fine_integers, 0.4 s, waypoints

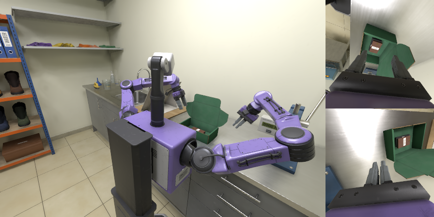R 504 -224 164, 0 47 -88, -1 88 47, 10. L 481 156 187, 12 -42 -90, 98 20 4, 69. Base. Camera -376 -427 579, 68 63 -37, 68 -73 2
50427,-22427,16364,-155,30436,7542,988,48077,15608,18748,17395,21186,-3621,6921,0,0,0

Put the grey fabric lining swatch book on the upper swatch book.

50436,-22439,16361,-157,30402,7558,994,50479,31616,28955,13741,21177,-3744,6921,0,0,0
